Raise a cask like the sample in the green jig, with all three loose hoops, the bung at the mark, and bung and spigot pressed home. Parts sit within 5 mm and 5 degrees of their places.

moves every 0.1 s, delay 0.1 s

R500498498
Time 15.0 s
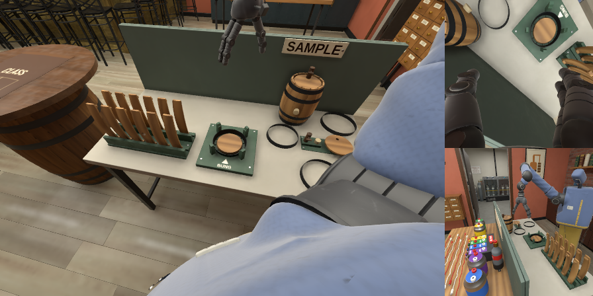C553 R516571416500600501413500450152t500408677i515590678m485590678e603464349

R500497498
R499494498e500498502
R499489499e500493503
R499485499e500488503
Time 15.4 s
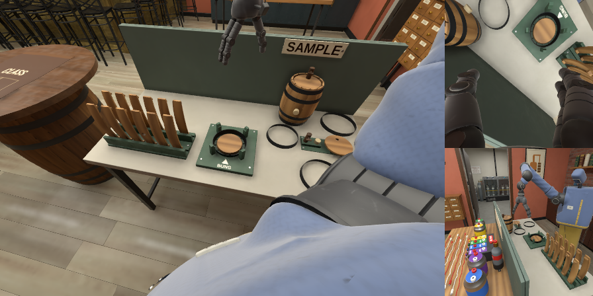C553 R516570416500600500413500450152t500408677i515590678m485590678e603463348

R500481498e501484502
R500477498e500481501
R499473498e500479500
R499472498e499479500
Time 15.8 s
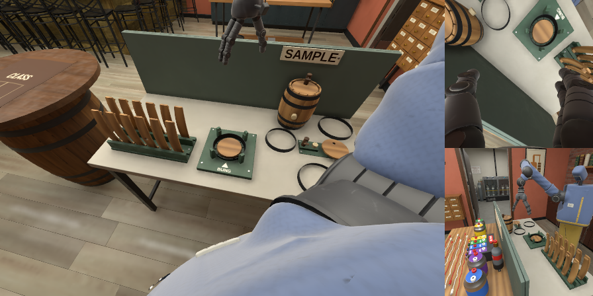C553 R516569416500600500413500450152t500408677i515590678m485590678e603463348

R499475498e500481501
R500479498e500483503
R500479499e501482503
R499478499e500481503
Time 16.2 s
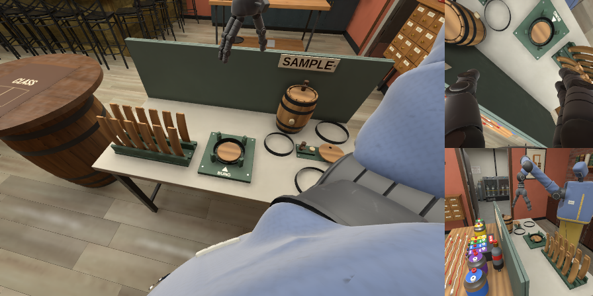C553 R516569416500600500413500450152t500408677i515590678m485590678e603463348

R499477498e500481502
R499478498e500481502
R500477498e500481502
R500477498e501481502
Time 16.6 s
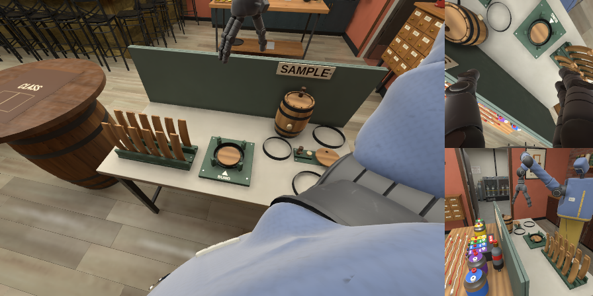C553 R516569416500600500413500450152t500408677i515590678m485590678e603463348

R499477498e500481502
R499478498e500482502
R499478498e500482502
R500480498e501483503
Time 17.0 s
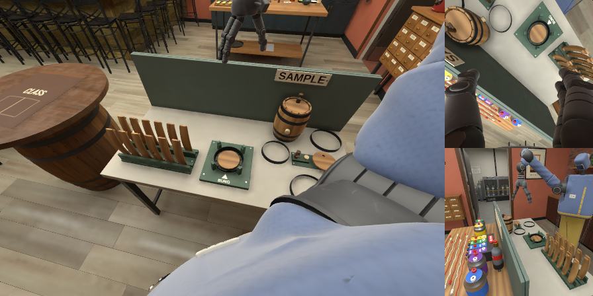C553 R516568416500600500413500450152t500408677i515590678m485590678e603463348

R500478498e501481503
R499477498e500480503
R499475498e500479502
R499476498e500480502
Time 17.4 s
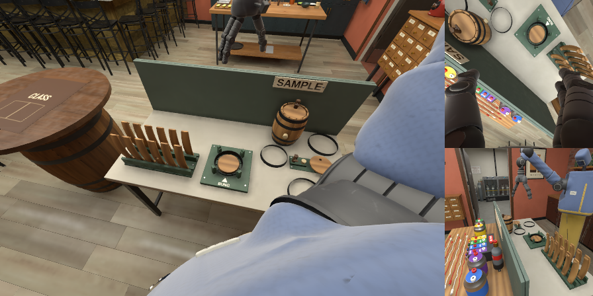C553 R516569416500600500413500450152t500408677i515590678m485590678e603463348

R500476498e500481502
R500478498e500482502
R499479498e500482502
R499479498e500482503
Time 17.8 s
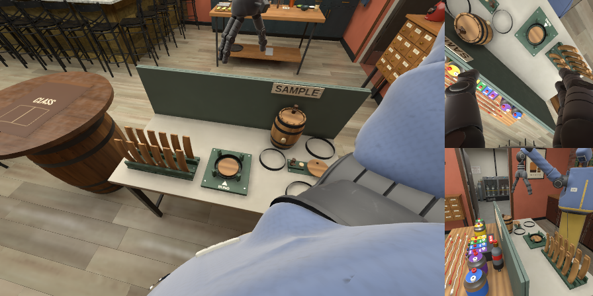C553 R516569416500600500413500450152t500408677i515590678m485590678e602463348

R499478498e501482503
R500479498e501482503
R500481498e501482504
R499485498e501486504
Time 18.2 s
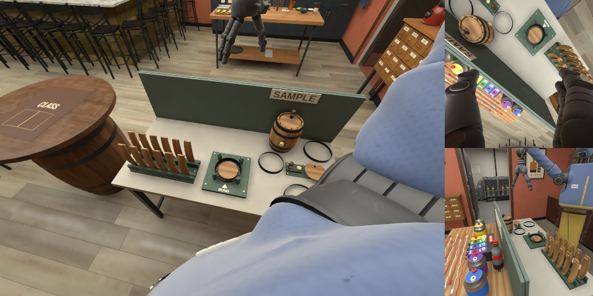C553 R516570416500600500413500450152t500408677i515590678m485590678e603463348

R499490498e501492503
R500495498
hold
hold
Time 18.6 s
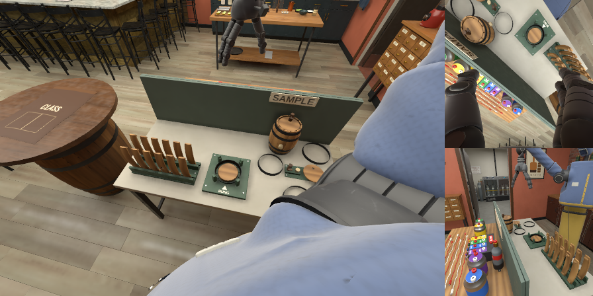C553 R516571416500600500413500450152t500408677i515590678m485590678e603463348

hold
hold
B500505493
R499498498 B499514481
B499524467
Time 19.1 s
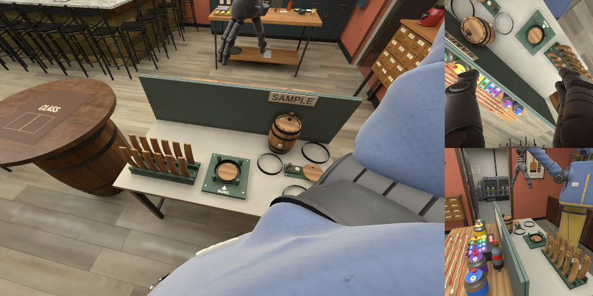C553 R516571415500600500413500450152t500408677i515590678m485590678e602463347

B499534454
B499543442
B499548434
B500552428
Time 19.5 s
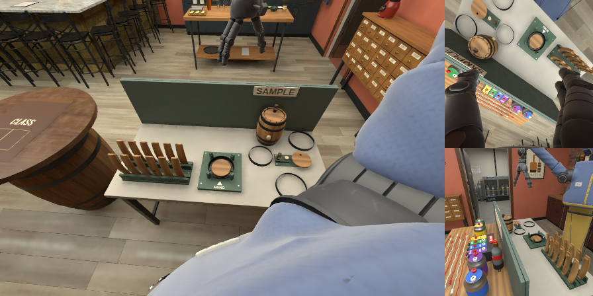C553 R515570415500600501413500450152t500408677i515590678m485590678e602463348

B500554426
B500554427
B499552429
B499546436
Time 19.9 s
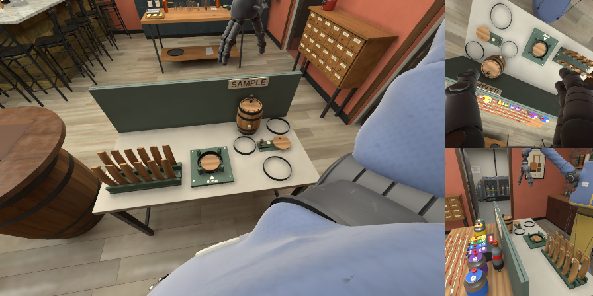C553 R516571416500600500413500450152t500408677i515590678m485590678e602464349

B499538447
B499530459
B499520473
B500509488
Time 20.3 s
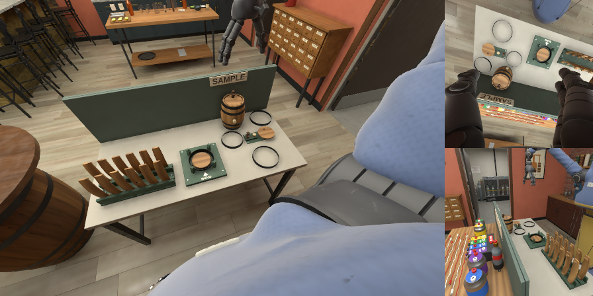C552 R517570417500600501413500450152t500408677i515590678m485590678e604464350

hold
hold
hold
hold
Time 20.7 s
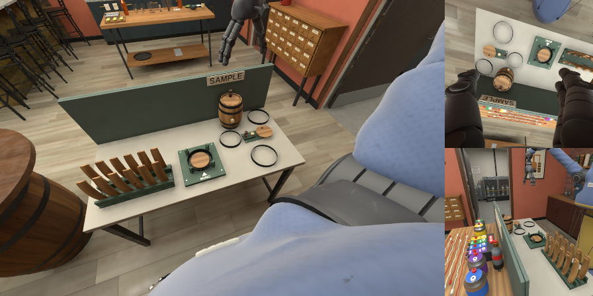C553 R516571416500600500413500450152t500408677i515590678m485590678e603464348

hold
hold
hold
hold
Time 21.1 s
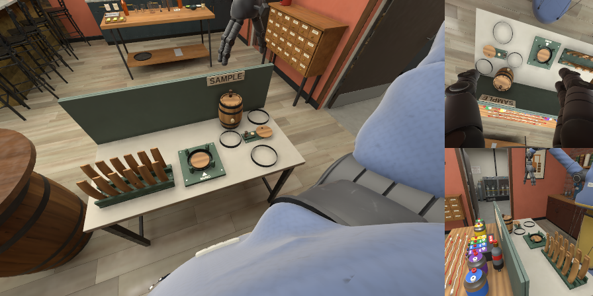C552 R516570416500600501413500450152t500408677i515590678m485590678e603463348

hold
hold
R506505497500494500500t500507500i500493500m500493500
R513513497500487500500t500512500i500488500m500488500
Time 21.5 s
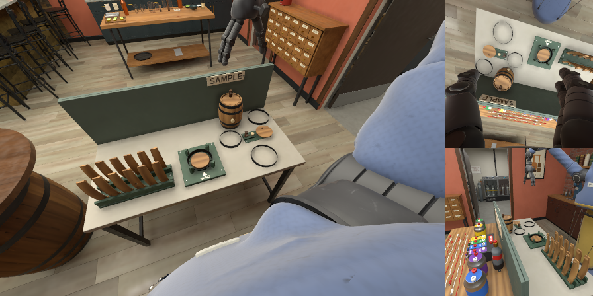C553 R517571415500600500415500448152t500409677i515589678m485589678e603464348

R521522498500479500500t500511500i500489500m500489500
R527528498500474500500t500509499i500490499m500490499
R531532498500470500500t500507499i500489499m500489499
R533534498500468500500t500506500i500489500m500489500
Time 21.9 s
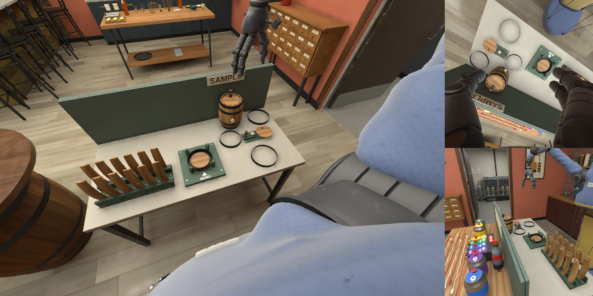C553 R528584415500600500439500421128t500423677i515573678m485573678e611469348

R533534498501468500500t500506500i500488500m500488500
R533534497501468500500t500507500i500487500m500487500
R532533497500468500500t500508500i500488500m500488500
R533534497500468500500t500508500i500488500m500488500e522522500
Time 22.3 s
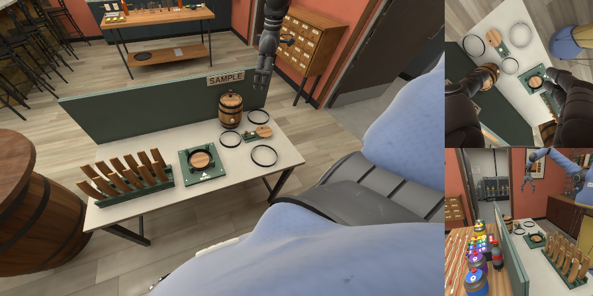C553 R542599415500600500482500402105t500431677i515559678m485559678e620476346

R532534498500468500500t500508500i500488500m500488500e522523500
R530531498501470500500t500509500i500488500m500488500
R524524498501476500500t500510500i500488500m500488500
R517517498501484500500t500510500i500488500m500488500
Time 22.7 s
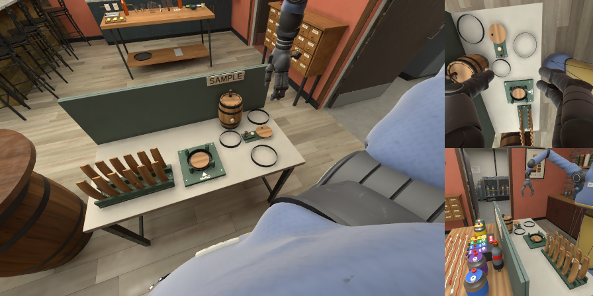C553 R555612415499600500524500403081t500441677i515545678m485545678e629484345

R508507498500492499500t500510500i500488500m500488500
R502501498500497499500t500511500i500488500m500488500
Rt500512500i500488500m500488500
Rt500512500i500495500m500495500
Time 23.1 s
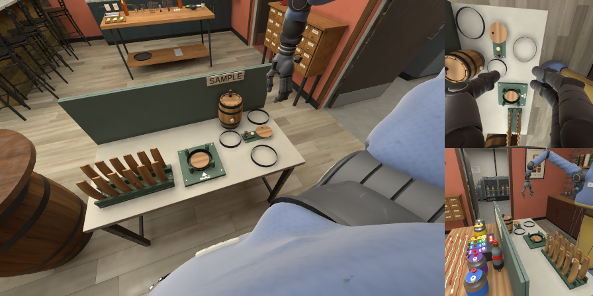C553 R557615415500600500532500405055t500454677i515531678m485531678e629484345

Rt500512500i500495500m500495500
Rt500512500i500497500m500497500
R499498498t500508500i500499500m500499500
R499497497t500511497i500489498m500489498
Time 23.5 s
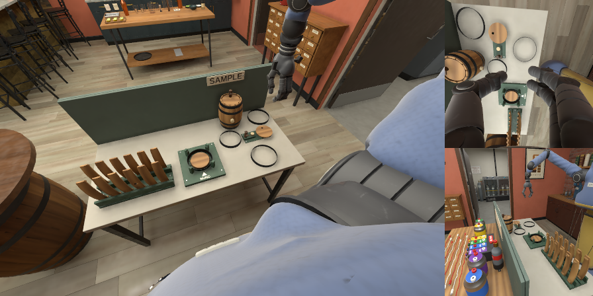C553 R557615415500600500532500405036t500468677i515527678m485527678e629484345

Rt500505500i500499500m500499500
Rt500513496i500490497m500490497
R499498498t500500501i500504501m500504501
Rt500498501
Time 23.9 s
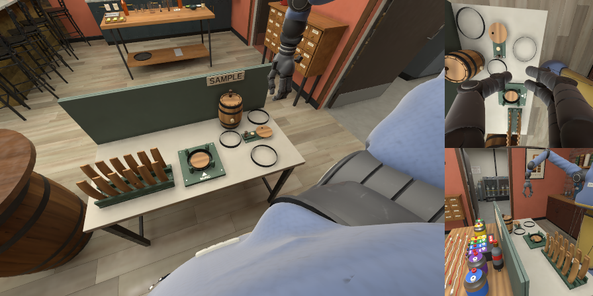C553 R557614415500600500532500405019t500478674i515520676m485520676e630484345

hold
R500498498
R501498498
R502498498
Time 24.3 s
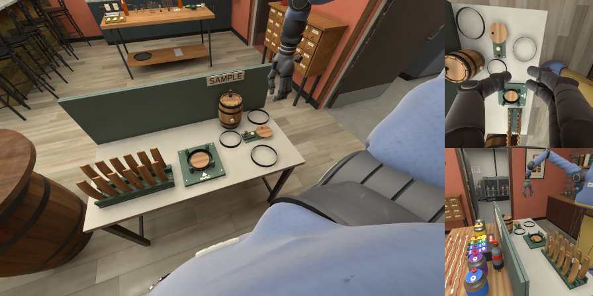C553 R557614415500600500532500405030t500473676i515525678m485525678e630484344

R504499499
R505499499501500500500
R506499499
R507499498
